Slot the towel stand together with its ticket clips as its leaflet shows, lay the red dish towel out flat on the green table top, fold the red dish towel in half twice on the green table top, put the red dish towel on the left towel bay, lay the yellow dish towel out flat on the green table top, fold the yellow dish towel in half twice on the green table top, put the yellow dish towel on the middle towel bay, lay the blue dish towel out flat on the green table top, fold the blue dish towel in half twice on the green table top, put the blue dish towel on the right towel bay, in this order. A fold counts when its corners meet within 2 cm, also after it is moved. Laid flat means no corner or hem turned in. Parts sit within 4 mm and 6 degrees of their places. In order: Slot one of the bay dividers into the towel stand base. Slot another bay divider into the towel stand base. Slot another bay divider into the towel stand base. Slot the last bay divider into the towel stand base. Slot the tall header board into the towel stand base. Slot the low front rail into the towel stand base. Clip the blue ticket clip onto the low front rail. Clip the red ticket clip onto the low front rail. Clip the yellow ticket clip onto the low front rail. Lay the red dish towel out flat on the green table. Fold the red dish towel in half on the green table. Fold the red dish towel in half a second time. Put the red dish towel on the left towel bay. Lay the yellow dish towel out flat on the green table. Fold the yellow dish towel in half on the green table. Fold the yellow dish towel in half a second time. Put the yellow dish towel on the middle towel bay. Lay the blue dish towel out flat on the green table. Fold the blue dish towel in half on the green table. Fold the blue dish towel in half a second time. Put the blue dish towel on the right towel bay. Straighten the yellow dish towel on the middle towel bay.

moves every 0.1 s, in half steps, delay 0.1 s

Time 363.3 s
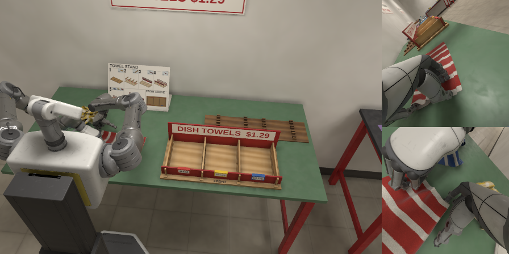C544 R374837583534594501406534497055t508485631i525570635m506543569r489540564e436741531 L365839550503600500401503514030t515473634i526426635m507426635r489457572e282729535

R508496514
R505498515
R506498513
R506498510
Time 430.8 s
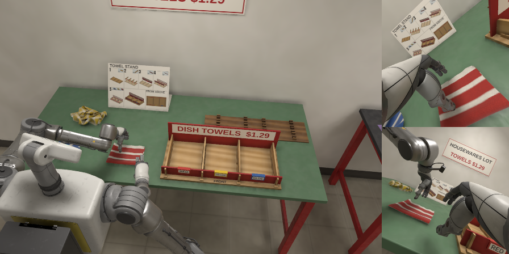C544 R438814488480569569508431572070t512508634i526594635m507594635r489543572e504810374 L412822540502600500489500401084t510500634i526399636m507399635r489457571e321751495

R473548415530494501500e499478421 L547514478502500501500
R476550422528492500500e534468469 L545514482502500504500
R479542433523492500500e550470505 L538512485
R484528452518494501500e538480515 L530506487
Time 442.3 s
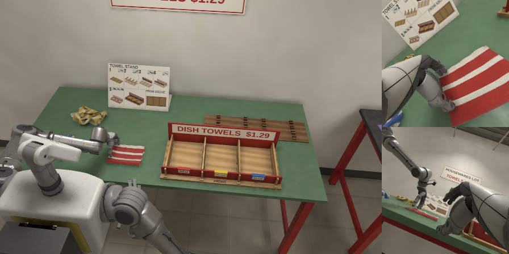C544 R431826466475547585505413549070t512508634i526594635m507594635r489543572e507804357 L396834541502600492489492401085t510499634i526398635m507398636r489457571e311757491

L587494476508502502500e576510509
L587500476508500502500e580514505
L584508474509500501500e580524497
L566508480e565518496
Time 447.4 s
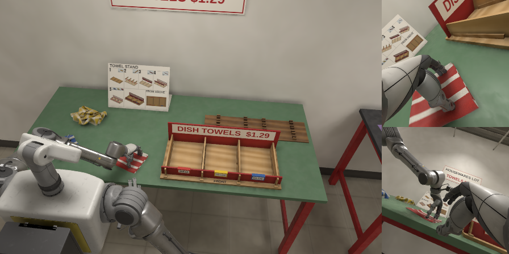C544 R431826466475547585505413549070t512508634i526594635m507594635r489543572e507804358 L426838523501600503453503412085t510499634i525398636m507398635r489457571e328763492

L490504465498530499500
L489504466501528498500
L489504471501526498500
L490504478500518500500
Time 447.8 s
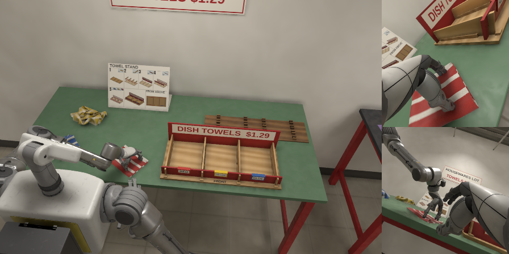C544 R431826466475547585505413549070t512508634i526594635m507594635r489543572e507804358 L425838516501600503435503424085t510499634i525398636m507398635r489457571e323761492

L493504484498512499500
hold
hold
hold
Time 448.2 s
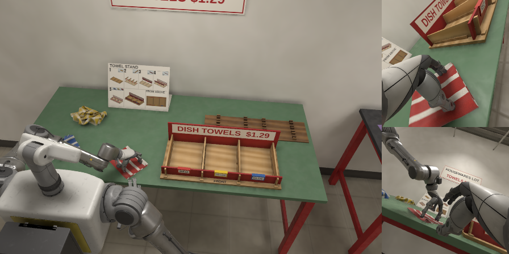C544 R431826466475547585505413549070t512508634i526594635m507594635r489543572e507804358 L424838513502600502427502431085t510499634i525398636m507398635r489457571e321759492

hold
L495502493501504498500
L493502489501510498500
L489504482500516500500
L485504478500520500500
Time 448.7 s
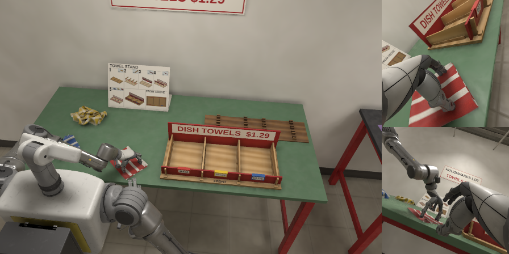C544 R431826466475547585505413549070t512508634i526594635m507594635r489543572e507804358 L424838512502600502424503435085t510499634i525398636m507398635r489457571e320759492

L481502473500526500500
L477504471500528500500
L476504473499530497500
L476502473499530497500
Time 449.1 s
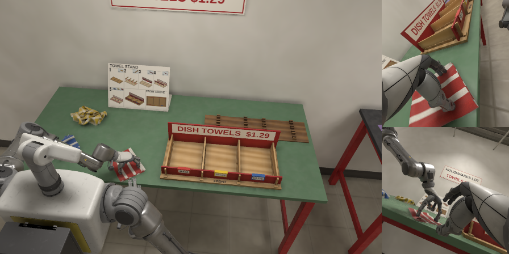C544 R431826466475547585505413549070t512508634i526594635m507594635r489543572e507804358 L421838507502600502413503450085t510499634i525398636m507398635r489457571e316756493

L475504474500530500500
L474504476500528500500
L472504477498528499500
L472504477498530499500
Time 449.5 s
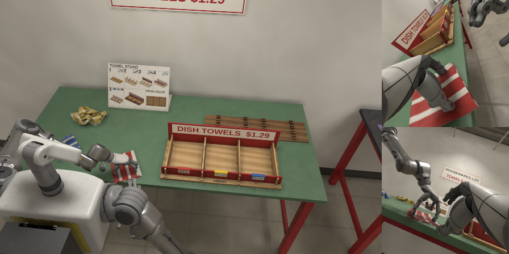C544 R431826466475547585505413549070t512508634i526594635m507594635r489543572e507804358 L416838502502600502405503470085t510499634i525398636m507398635r489457571e312750493

L471502479498530499500
L470502480498530499500
L468504484500528500500
L469502485500528500500
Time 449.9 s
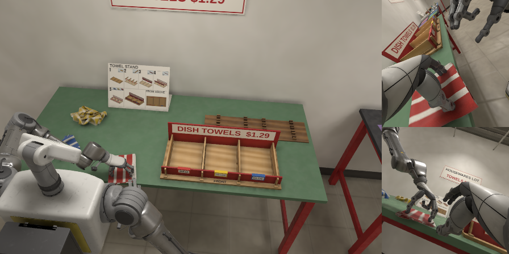C544 R431826466475547585505413549070t512508634i526594635m507594635r489543572e507804358 L411838498503600501400503491085t510499634i525398636m507398635r489457571e310743495

L471502486498526499500
L472502489498524499500
L479502493498518499500
L487502495498510499500
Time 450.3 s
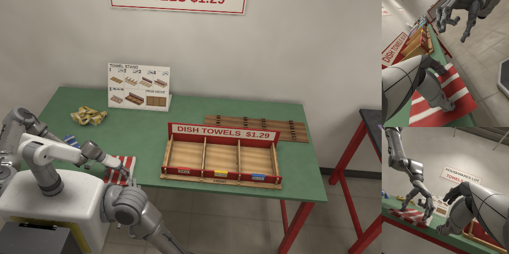C544 R431826466475547585505413549070t512508634i526594635m507594635r489543572e507804358 L405838495503600501400503510085t510499634i525398636m507398635r489457571e311735496

L493502496
L495502497500502500500
hold
hold
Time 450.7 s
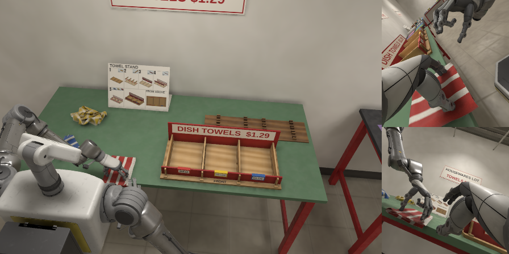C544 R431826466475547585505413549070t512508634i526594635m507594635r489543572e507804358 L404838495503600500401503513085t510499634i525398636m507398635r489457571e312732496

L498498499
L498492499
L498480496
R499500497 L498470496500498500500
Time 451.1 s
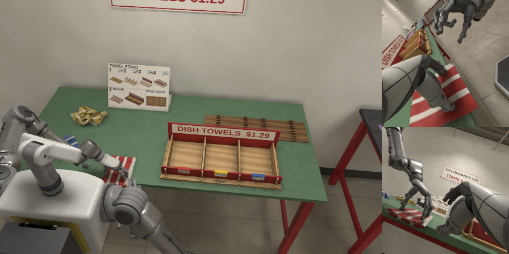C544 R431826466475547585505413549070t512508634i526594635m507594635r489543572e507804358 L404837495503600500401503513085t510500634i525398636m507398635r489457571e312732496

L495466497499492497500
R498502499 L490470497500484496500
L489478496500482496500
R497500498
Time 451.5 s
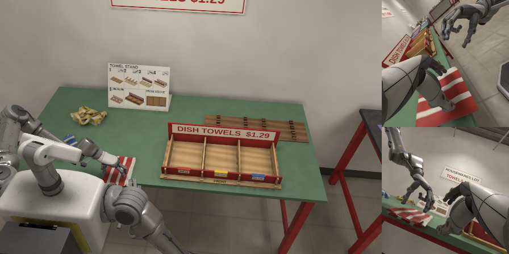C544 R431826466475547585505413549070t512508634i526594635m507594635r489543572e507804358 L403831494504600500400504505085t510500634i525398636m507398635r489457571e307730495

hold
hold
hold
Li500499500
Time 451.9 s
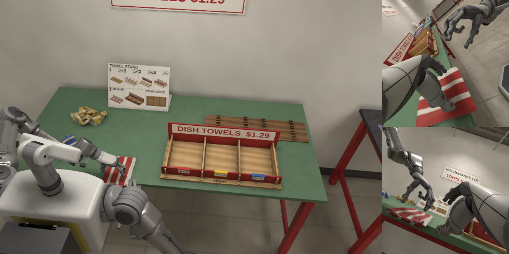C544 R431827466475547585505413549070t512508634i526594635m507594635r489543572e507804358 L403831494505600500400505502085t510500634i525398636m507398635r489457571e303731494

Lt499503500i500496500m500498500r500501509
Lt499507500i500495501m500494501r499498531
Lt499509499i500494500m500491500r498466555
Lt499507499i500495499m500492500r499440550
Li500496498r500439528
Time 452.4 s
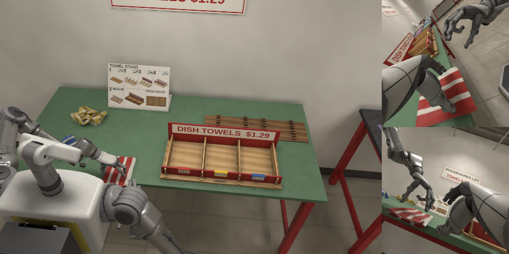C544 R431826466475547585505413549070t512508634i526594635m507594635r489543572e507804358 L403831494505600500400505502098t509506634i525391636m507392636r488454604e303731494

Lr501459506
Lm500499500r501482499
Lr500492499
Ri500502500
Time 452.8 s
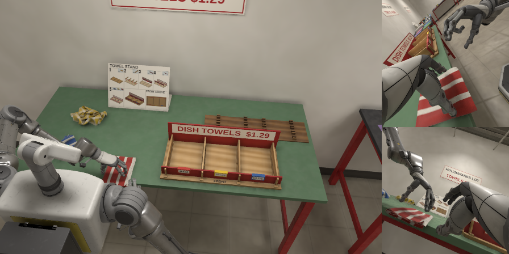C544 R431826466475547585505413549070t512508634i526594635m507594635r489543572e507804358 L403831494505600500400505502104t509510633i525392636m507388635r488390632e303731494

Rt499495501i500507501m500504500r500499508
Rt498488501i499510501m500510501r499505533 Lr500499500
Rt498485500i499515500m500516501r498530555
Rt498487499i499509500m500515500r496560551
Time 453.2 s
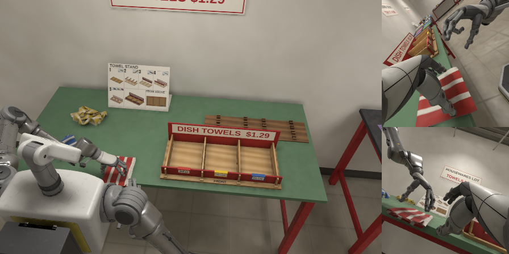C544 R431826466475547585505413549081t511503634i525600636m507598635r490542583e507804358 L403831494505600500400505502104t509510633i525392636m507388635r488387631e303731494

Ri500507498r500564527
Rr502543504
Ri500503499r503518497
Ri500499500m500499500r501504498 Lt500497501i500496499r500501500
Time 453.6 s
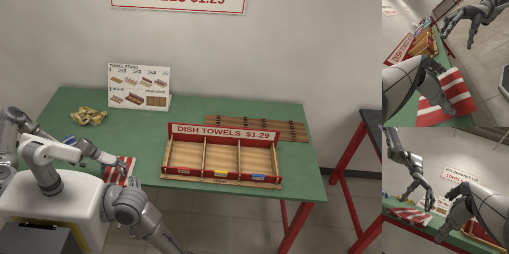C544 R431826466475547585505413549104t509490633i525611635m507613635r488607633e507804358 L403831494505600500400505502104t509510633i525392636m507388635r488386631e303731494

Rt500503501i500493501m500496500r500497500 L497496498500496500500t501494501i500499499m500504500r500504500
Rt501507501i500489501m500492500r500492500 L494494499501492498500t501491501i500503500m500507500r500508500
R497500498t502510501i500489500m500490500r500490500 L490490497500486496500t502489500i500508500m500510500r500510500
Rt502511500i500489500m500489500r500489500 L487488495499478495500t502491500i500510500m500511500r500511500
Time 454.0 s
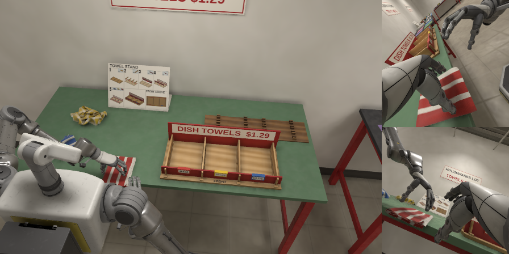C544 R431827466475547585505413549098t509493634i525605636m507609635r488608631e507804358 L402830494505600501400505500096t510504634i525392636m507391635r488391631e302733493

R494500499t502509500i500496500m500489500r500490500 L483484493499470495500t501491500i500510500m500511500r500511500
R496502500t501508500i500496500m500495500r500495500 L481482494500466493500t501497500i500508500m500505500r500505500
R496502500502500501500t501503500m500495500r500496500 L480482495501466491500t501496500i500503500m500505500r500505500
R496502500t500500499i500501500m500499500 L481482496499466490500t500498500i500502500
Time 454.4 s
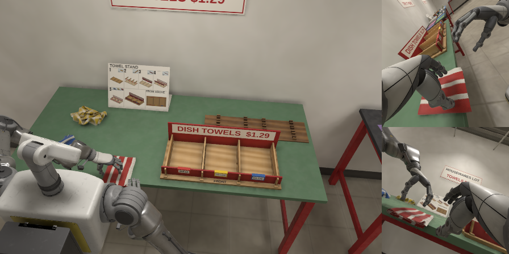C544 R430827466475547585505413549075t511505634i525596636m507596635r489596631e506805358 L399827493509600501403510479073t511493634i525404636m507404635r488403631e290742487

R497502498t500507500i500496500m500496500 L482482495499466490500t500495500m500502500
R497502498501500498500t500501500i500499500m500499500 L482482492500466493500t500501500i500498500
R494502499t500505500i500497500m500498500 L483484490501466491500t500501500i500501500m500501500
R494502499502500501500t500498500i500501500m500501500 L482488487504468489500t500494500i500503500m500503500
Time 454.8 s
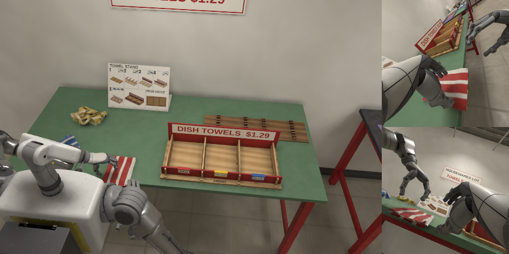C544 R429828466475546585505413549067t512510634i525593635m507593635r489594631e506805358 L395823493515599504412515455068t512490634i525406636m507406635r488406631e281753478

R494504499502500501500 L481494485507470483500t501486499i500507499m500505499e467564444
R493506500 L480500482510470483500t500501500i500500499m500499500
R491508499503500499500 L480502479511472481500i500498500m500498500
R491508499 L482504476512474479500
